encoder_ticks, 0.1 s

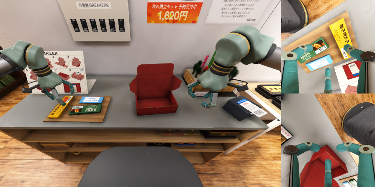R joints 107 56 -87 117 -119 124 83, 423 -273 175, 4 1 -100, -44 90 -2, 46, tips 0 -31 133, 27 16 133, -27 16 133. L joints 103 62 -96 88 -123 118 78, 499 430 117, 0 -1 -100, -4 100 -1, 92, tips 0 55 147, 47 -27 147, -47 -27 146. Torso joints 255. Base. Head 0 42. Camera 109 0 498, 74 0 -67, 0 -100 0
3268,2686,1063,3378,697,3458,2994,46,0,-31,133,27,16,133,-27,16,133,3225,2753,956,3045,648,3389,2936,92,0,55,147,47,-27,147,-47,-27,146,255,0,0,2048,2047,2525

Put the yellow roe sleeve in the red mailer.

3268,2686,1063,3378,697,3458,2993,47,0,-31,133,28,16,132,-27,16,133,3215,2744,933,2926,647,3364,2814,93,0,54,146,47,-28,147,-47,-27,146,255,0,0,2048,2047,2525
